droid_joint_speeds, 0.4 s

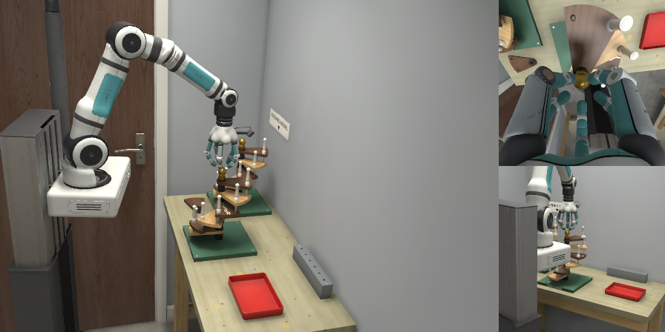R joints -27 16 109 0 55 166, 497 227 323, 0 1 -100, -76 -65 -1, 42, tips 0 -29 147, 27 -9 146, 17 23 146, -17 23 146, -27 -9 146. Torso joints 799. Base. Camera 409 -1472 1017, 10 92 -38, 99 -8 7

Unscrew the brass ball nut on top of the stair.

[0.00, 0.12, 0.07, 0.00, -0.19, 0.00, 0.73, 0.000, 0.000, 0.000, 0.000, 0.000, 0.000, 0.000, 0.000, 0.000, 0.000, 0.000, 0.000, 0.000, 0.000, 0.000, 0.000, 0.000, 0.000, 0.000]
